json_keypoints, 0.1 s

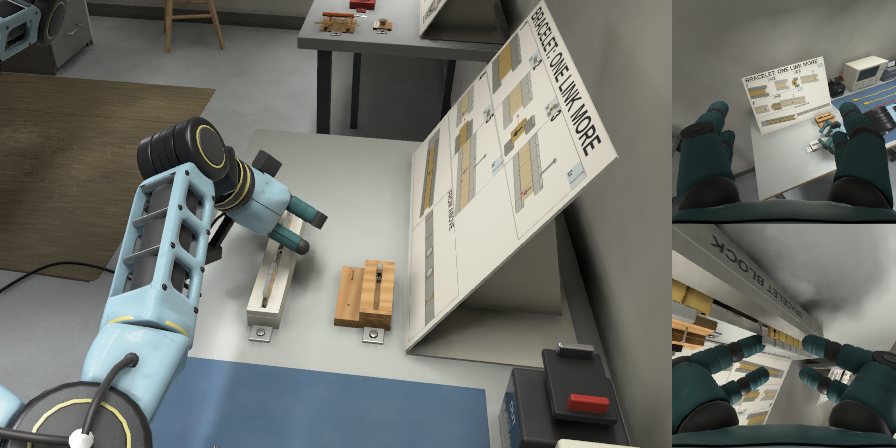R 497 110 37, 52 44 -73, -65 76 0, 31, tips 19 -23 110, 19 23 109, -19 23 109, -19 -23 109. L 386 309 393, 84 -46 -30, -51 -85 -15, 112, tips 19 66 131, 19 -66 131, -19 -66 131, -19 66 131. Base. Camera 461 -543 527, 11 79 -60, 99 -11 3
{"right": {"points": [434.2, 56.7, 125.0, 513.1, 90.5, 37.3, 480.1, 129.1, 37.2], "thumb": [18.6, -23.5, 109.8], "index": [18.6, 23.4, 109.2], "middle": [-18.6, 23.0, 109.3], "ring": [-18.6, -22.7, 108.7]}, "left": {"points": [285.7, 364.0, 428.2, 352.8, 253.5, 383.1, 420.1, 365.0, 402.3], "thumb": [18.6, 66.1, 131.0], "index": [18.6, -66.2, 131.0], "middle": [-18.6, -66.2, 131.0], "ring": [-18.6, 66.2, 131.0]}, "base": [0.0, 0.0, 0.000]}

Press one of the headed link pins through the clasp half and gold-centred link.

{"right": {"points": [423.4, 59.6, 120.2, 512.9, 90.9, 42.3, 483.3, 133.1, 42.3], "thumb": [18.6, -24.5, 110.6], "index": [18.6, 23.6, 109.0], "middle": [-18.6, 23.0, 109.2], "ring": [-18.6, -22.8, 108.6]}, "left": {"points": [285.7, 363.9, 428.2, 352.9, 253.5, 383.0, 420.2, 365.1, 402.5]}}
